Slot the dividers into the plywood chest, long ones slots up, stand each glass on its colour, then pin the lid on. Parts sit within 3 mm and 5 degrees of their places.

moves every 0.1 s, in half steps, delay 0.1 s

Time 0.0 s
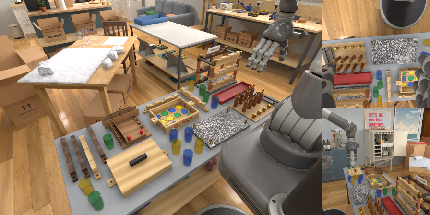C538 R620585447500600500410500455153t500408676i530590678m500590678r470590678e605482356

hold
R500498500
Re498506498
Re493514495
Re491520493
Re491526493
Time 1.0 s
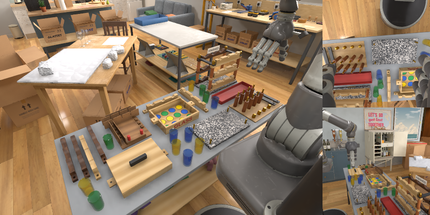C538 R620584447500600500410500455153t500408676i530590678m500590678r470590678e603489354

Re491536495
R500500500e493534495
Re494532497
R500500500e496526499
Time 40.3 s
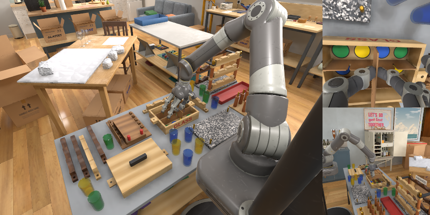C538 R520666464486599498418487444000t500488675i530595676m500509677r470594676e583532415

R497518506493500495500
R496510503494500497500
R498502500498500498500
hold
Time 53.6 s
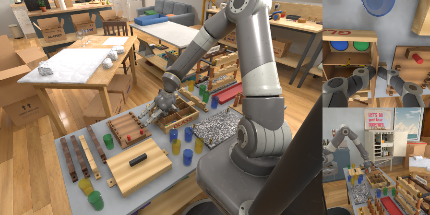C538 R493664447477596514418489443000t500487676i530625657m500510679r470624658e563521404

Rt500514493i500493506m500477487r500494505
Rt500515492i500492506m500476486r500490508
Rt500516493i500492506m500475487r500491507
Ri500492506r500492506
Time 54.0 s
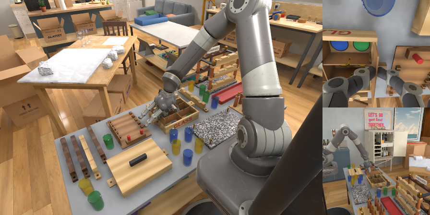C538 R493664447477596514418489443000t500488675i530618662m500508677r470618663e563521404

R502486502i500492505r500492505
R502468502i500492505r500492505
R518458510502500500500i500492505r500493505
R535456521504500501500i500492505r500492504
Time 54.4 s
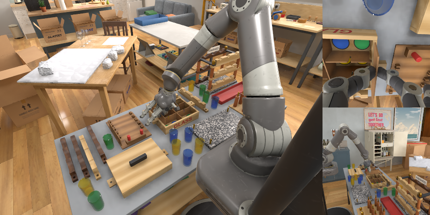C538 R493660447477596515418489444000t500488675i530608669m500508677r470608670e565520403

R551474531505500503500i500492505r500495503
R560502536507500505500i500492504r500499500
R546524528r500497501
R524532515502500502500
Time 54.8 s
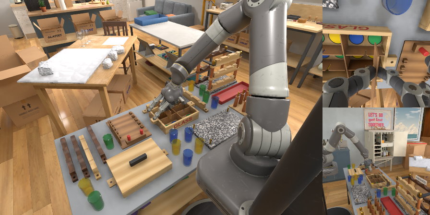C538 R503655454475595519418490443000t500488675i530599674m500508677r470602674e574517399

R507524505i500497501
R502510500r500496502
hold
hold
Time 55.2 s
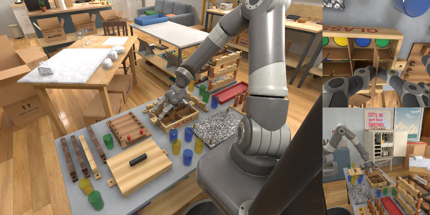C538 R507660456474595519419490443000t500488675i530595676m500508677r470598675e574519402

R498508502
R498518502500498502500
R500520500
R502516500500500502500
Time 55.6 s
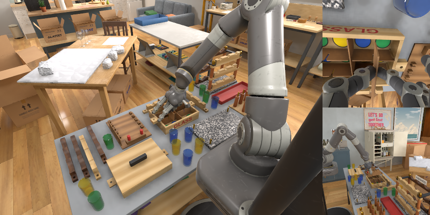C538 R506662456474595519419489442000t500488675i530594676m500508677r470596676e573520404

R502512498
R501510496
R501510496
R500514500
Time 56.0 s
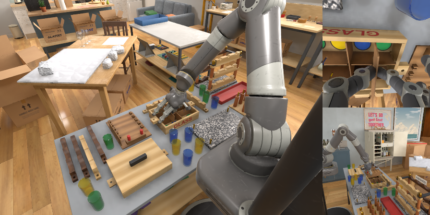C538 R507665456473594519419489442000t500488675i530594676m500508677r470596676e572521405

R499516504497500496500
R497516506493500495500
R498510502494500497500
R500502500
